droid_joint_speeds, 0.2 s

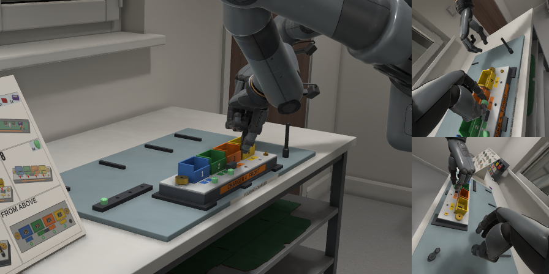R joints 78 90 -82 126 107 -40 -17, 513 -178 120, 0 1 -100, 47 88 1, 26, tips 17 26 123, 25 68 125, 6 68 124, -13 40 67. L joints 109 68 -127 143 20 -41 88, 439 34 96, 16 5 -99, -72 69 -8, 0, tips 16 -34 123, 24 -57 125, 6 -45 64, -14 -42 57. Torso joints 523. Base. Camera -139 1297 476, 45 -85 -26, -88 -48 4

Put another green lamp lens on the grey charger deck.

[0.00, 0.00, 0.00, 0.01, -0.01, 0.00, 0.01, 0.73, 0.000, 0.000, 0.000, 0.000, 0.000, 0.000, 0.000, 0.000, 0.000, 0.000, 0.000, 0.000, -0.31, -0.14, 0.06, -0.11, -0.32, -0.07, 0.13, 1.00, 0.000, 0.000, 0.000, 0.000, 0.000, 0.000, 0.000, 0.000, 0.000, 0.000, 0.000, 0.000, 0.001, 0.000, 0.000, 0.00]
